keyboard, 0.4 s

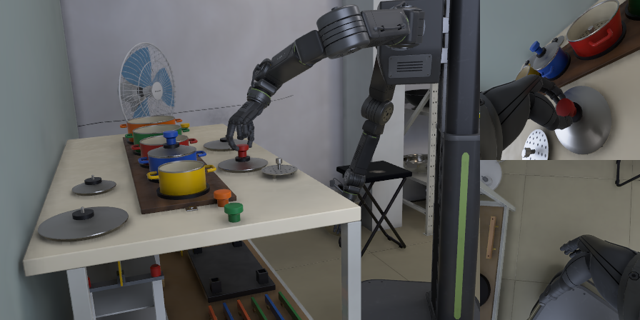R 345 736 1819, -43 64 -64, 7 73 68, 81, tips 13 -10 103, 18 89 104, 3 90 105, -11 90 102, -24 88 86. L -11 267 1258, 0 100 1, 82 0 57, 32, tips 12 -16 105, 20 -60 105, 5 -60 105, -8 -34 55, -18 -33 50. Base. Camera 1177, -1 24 97, 100 6 0

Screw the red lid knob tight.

L> x19 thumb 2 -26 -8 index -1 10 -3 middle -1 11 -4 ring 0 0 -3 little 1 0 -3
